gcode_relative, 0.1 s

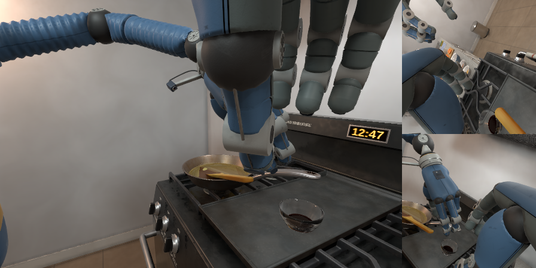R 576 -408 304, 31 34 -89, 80 41 44, 70, tips 27 27 198, 37 123 200, 7 123 200, -22 124 194. L 728 -215 200, 41 -22 -88, 32 94 -9, 112, tips 27 -6 198, 42 -143 200, 11 -144 199, -19 -65 107. Camera 432 -552 325, 42 89 -20, 90 -43 -2

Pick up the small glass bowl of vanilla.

T1 G91 G1 X0.0 Y0.0 Z0.0 A0.0 B0.0 C0.0 S69.9
T2 G91 G1 X3.3 Y-5.8 Z-9.2 A0.5 B-0.3 C-1.3 S112.2
